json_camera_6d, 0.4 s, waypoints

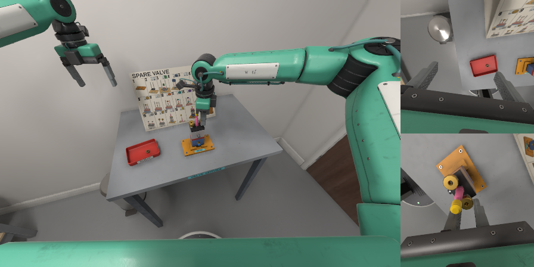R 14 -57 565, 0 69 72, 12 -72 68, 24. L -385 -190 500, 0 70 72, 100 -1 1, 110. Camera 530, 0 -69 -72
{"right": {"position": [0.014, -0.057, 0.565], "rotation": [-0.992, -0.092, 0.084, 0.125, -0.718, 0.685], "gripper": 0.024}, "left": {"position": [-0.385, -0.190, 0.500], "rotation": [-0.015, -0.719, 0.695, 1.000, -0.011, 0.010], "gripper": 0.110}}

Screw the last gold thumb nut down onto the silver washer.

{"right": {"position": [0.013, -0.055, 0.562], "rotation": [-0.789, -0.443, 0.426, 0.615, -0.571, 0.544], "gripper": 0.017}, "left": {"position": [-0.385, -0.190, 0.500], "rotation": [-0.015, -0.720, 0.694, 1.000, -0.010, 0.011], "gripper": 0.110}}
